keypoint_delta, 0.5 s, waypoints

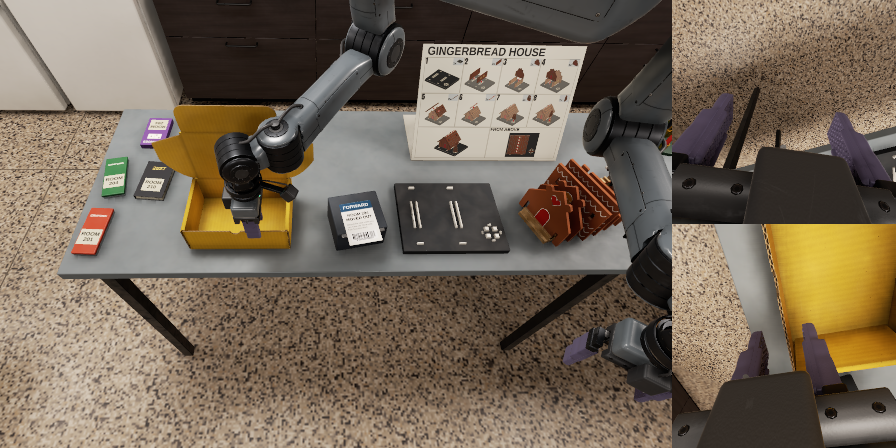R -154 710 463, 0 100 0, -3 0 100, 36. L 430 601 136, 0 100 0, -86 0 50, 94. Base. Camera 1678, 3 83 55, 100 -3 0

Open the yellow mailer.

R500538500 L500500500
